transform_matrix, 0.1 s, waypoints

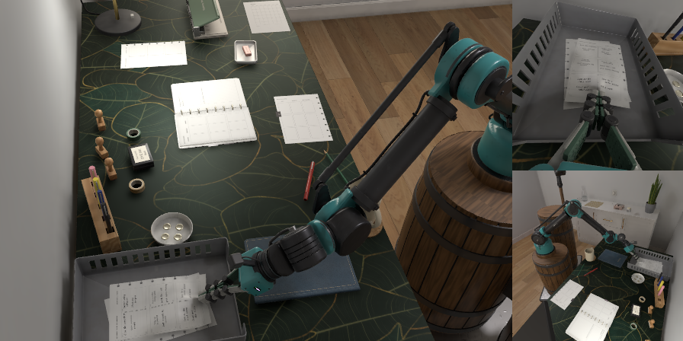R 395 863 31, 47 60 -64, 79 -62 0, 0. Camera -154 1241 1109, 51 -47 -72, -66 -75 3
matrix: 0.396 0.787 0.473 0.395 0.506 -0.617 0.603 0.863 0.766 0.000 -0.643 0.031; gripper: 0.000

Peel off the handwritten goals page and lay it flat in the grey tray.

matrix: 0.398 0.787 0.471 0.395 0.507 -0.617 0.601 0.864 0.764 0.000 -0.645 0.045
